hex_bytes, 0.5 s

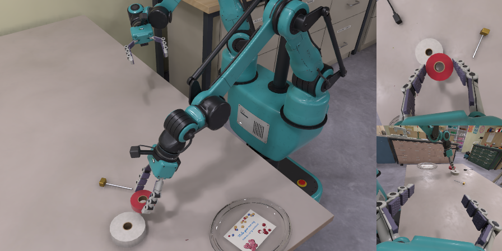R -146 710 1252, 26 29 -92, -97 11 -23, 116. L -127 835 696, -42 90 -15, -35 0 94, 70. Camera 1669, 0 64 77, 100 0 0

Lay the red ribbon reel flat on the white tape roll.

80080580380080080000198D696A4A8008008007BD
